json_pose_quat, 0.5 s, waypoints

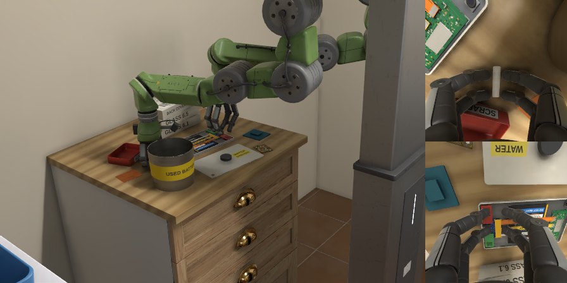R 464 49 942, 1 7 -100, 13 99 8, 18, tips 18 -17 146, 18 17 146, -18 17 147, -18 -17 146. L 531 299 892, 1 0 -100, -64 77 0, 15, tips 18 16 130, 18 -16 130, -18 -16 130, -18 15 130. Base. Camera -632 1231 1628, 63 -65 -41, -74 -67 -6
{"right": {"position": [0.464, 0.049, 0.942], "rotation": [0.001, 0.063, 0.997, 0.038], "gripper": 0.018, "thumb": [0.018, -0.017, 0.146], "index": [0.018, 0.017, 0.146], "middle": [-0.018, 0.017, 0.147], "ring": [-0.018, -0.017, 0.146]}, "left": {"position": [0.531, 0.299, 0.892], "rotation": [0.003, -0.339, 0.941, 0.000], "gripper": 0.015, "thumb": [0.018, 0.016, 0.130], "index": [0.018, -0.016, 0.130], "middle": [-0.018, -0.016, 0.130], "ring": [-0.018, 0.015, 0.130]}, "base": [0.000, 0.000, 0.000]}

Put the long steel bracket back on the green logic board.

{"right": {"position": [0.464, 0.050, 0.941], "rotation": [0.001, 0.064, 0.997, 0.037], "gripper": 0.019, "thumb": [0.018, -0.019, 0.148], "index": [0.018, 0.018, 0.147], "ring": [-0.018, -0.018, 0.147]}, "left": {"position": [0.530, 0.299, 0.888], "rotation": [0.001, -0.338, 0.941, -0.004], "gripper": 0.003, "thumb": [0.018, 0.009, 0.130], "index": [0.018, -0.009, 0.130], "middle": [-0.018, -0.009, 0.131], "ring": [-0.018, 0.009, 0.131]}}
